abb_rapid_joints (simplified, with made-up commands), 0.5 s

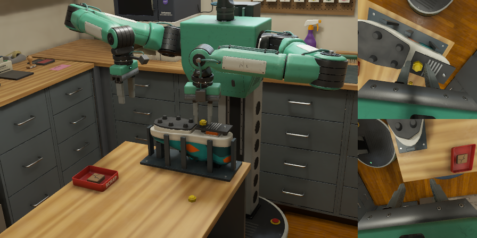R joints 116 40 -105 109 -71 85 -29, 533 -163 1073, 1 1 -100, 100 9 1, 58. L joints 95 37 -85 114 96 -95 94, 507 118 1024, 1 0 -100, -29 96 0, 32. Torso joints 611. Base. Camera 1653 692 1547, -80 -47 -37, -49 87 -4
T_ROB_R: MoveAbsJ [116.1,40.2,-105.4,109.3,-71.1,85.0,-29.2], v10, fine, tool0;
T_ROB_R: g_MoveTo 57.9;
T_ROB_L: MoveAbsJ [94.5,36.8,-85.4,113.8,95.6,-94.9,94.5], v10, fine, tool0;
T_ROB_L: g_MoveTo 31.6;
Set_torso [610.7];
Set_base [0.0,0.0,0.0];

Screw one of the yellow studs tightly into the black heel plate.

T_ROB_R: MoveAbsJ [115.9,40.2,-105.5,109.4,-71.3,84.8,-29.1], v10, fine, tool0;
T_ROB_L: MoveAbsJ [95.3,36.8,-86.7,113.6,96.1,-94.0,150.6], v20, fine, tool0;
Set_torso [613.0];
Set_base [-0.1,0.0,0.0];
